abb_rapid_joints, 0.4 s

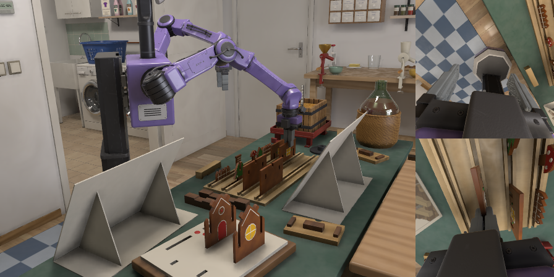R joints 118 -20 -11 68 39 -60 154, 623 -178 104, 0 0 -100, -65 76 1, 8. L joints 154 46 41 122 -28 -87 77, 424 164 309, 0 -1 -100, -1 -100 1, 94. Torso joints 704. Camera -14 -1664 625, 18 94 -29, 98 -20 -4
T_ROB_R: MoveAbsJ [118.3,-20.2,-10.8,68.2,39.0,-60.4,154.0], vmax, fine, tool0;
T_ROB_R: g_MoveTo 7.7;
T_ROB_L: MoveAbsJ [154.0,46.3,40.7,122.1,-27.6,-87.4,77.0], vmax, fine, tool0;
T_ROB_L: g_MoveTo 94.0;
Set_torso [703.7];

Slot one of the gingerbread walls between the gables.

T_ROB_R: MoveAbsJ [133.4,-16.7,-6.4,78.3,35.4,-65.0,151.4], vmax, fine, tool0;
T_ROB_R: g_MoveTo 7.9;
T_ROB_L: MoveAbsJ [154.0,46.2,40.8,122.2,-27.5,-87.3,77.1], vmax, fine, tool0;
